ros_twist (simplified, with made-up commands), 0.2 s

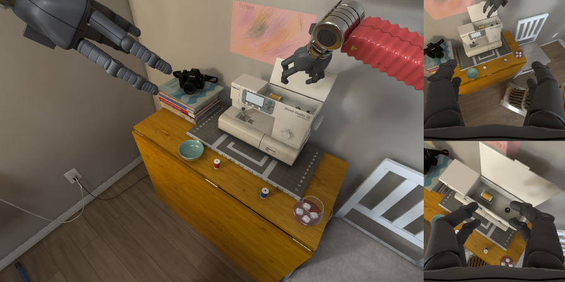R 663 -363 425, 58 -13 -81, -18 -98 3, 55, tips 18 -36 147, 18 35 147, -18 35 147, -18 -35 147. L 432 68 613, 32 -66 -68, -92 -39 -5, 126, tips 18 74 147, 18 -74 147, -18 -74 147, -18 74 147. Camera 91 -10 755, 68 -8 -73, -12 -99 0

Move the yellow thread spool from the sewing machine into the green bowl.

right_twist: {linear: {x: 0.098, y: 0.025, z: -0.083}, angular: {x: 0.05, y: 0.08, z: -0.74}}
right_gripper: {position: 0.055}
right_thumb: {thumb_x: 0.000, thumb_y: 0.000, thumb_z: 0.000}
right_index: {index_x: 0.000, index_y: 0.000, index_z: 0.000}
right_middle: {middle_x: 0.000, middle_y: 0.000, middle_z: 0.000}
right_ring: {ring_x: 0.000, ring_y: 0.000, ring_z: 0.000}
left_twist: {linear: {x: 0.000, y: 0.000, z: 0.000}, angular: {x: 0.00, y: 0.00, z: 0.00}}
left_gripper: {position: 0.126}
left_thumb: {thumb_x: 0.000, thumb_y: 0.000, thumb_z: 0.000}
left_index: {index_x: 0.000, index_y: 0.000, index_z: 0.000}
left_middle: {middle_x: 0.000, middle_y: 0.000, middle_z: 0.000}
left_ring: {ring_x: 0.000, ring_y: 0.000, ring_z: 0.000}
